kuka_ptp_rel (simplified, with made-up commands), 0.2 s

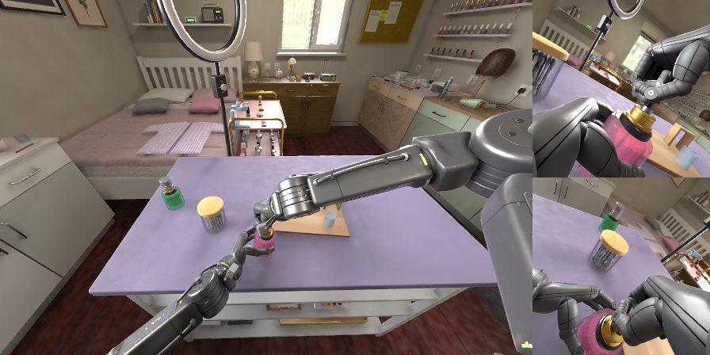R joints 114 27 -117 122 65 -47 73, 459 11 104, -6 1 -100, 81 58 -4, 0, tips 23 49 81, 17 37 90, 5 38 52, -9 36 46, -18 35 43. L joints 5 32 -45 125 -24 -29 126, 461 0 50, 35 -91 -23, -94 -33 -11, 56, tips 13 -4 104, 17 -73 105, 3 -73 105, -11 -73 102, -24 -71 91. Torso joints 700. Base. Camera 160 4 520, 78 0 -62, 0 -100 0

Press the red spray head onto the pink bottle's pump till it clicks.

R: PTP_REL {A1 -0.01, A2 0.00, A3 0.01, A4 0.03, A5 -0.05, A6 -0.02, A7 0.05}
R: SET_thumb({thumb_x -5.2, thumb_y -21.0, thumb_z 18.3})
R: SET_index({index_x -5.6, index_y 22.0, index_z 20.3})
R: SET_middle({middle_x 0.0, middle_y -0.7, middle_z 3.7})
R: SET_ring({ring_x 0.1, ring_y -1.6, ring_z 4.3})
R: SET_little({little_x 1.2, little_y -0.9, little_z 2.6})
L: PTP_REL {A1 -0.05, A2 0.00, A3 0.02, A4 0.01, A5 -0.04, A6 0.03, A7 0.01}
L: GRIP(41.0)
